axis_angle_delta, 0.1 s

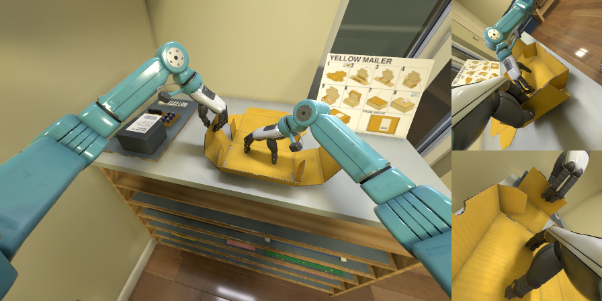R 614 12 896, 2 1 -100, 32 95 2, 88, tips 15 -7 124, 21 96 126, 4 97 125. L 601 176 993, 13 10 -99, -16 98 8, 0, tips 16 -41 122, 21 -54 124, 4 -57 125. Base. Head 14 43. Camera 168 21 1315, 71 18 -68, 25 -97 0

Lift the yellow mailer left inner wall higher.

right position: -0.1 -0.3 -1.4; rotation: -0.29 0.95 0.10 0.7; gripper: 7.3; thumb: 0.0 0.4 0.1; index: 0.0 0.0 0.0; middle: 0.0 0.0 0.1
left position: 0.2 -1.9 1.2; rotation: 0.97 0.25 0.00 2.5; thumb: 0.1 -1.1 -0.4; index: -0.1 0.8 -0.3; middle: 0.0 0.6 -0.2
base: 0.0 0.0 0.0
